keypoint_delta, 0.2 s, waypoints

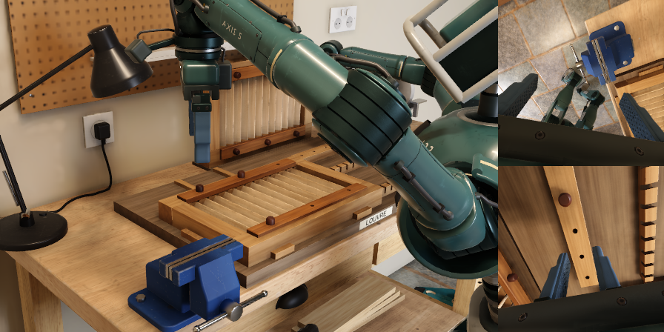R 227 496 1637, -1 100 0, 69 0 -72, 31. L -67 274 820, 0 100 0, -15 0 99, 110. Base. Camera 621, 1 36 93, 100 -2 0

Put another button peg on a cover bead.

R533504539500500501500500501 L500500500 B500500500
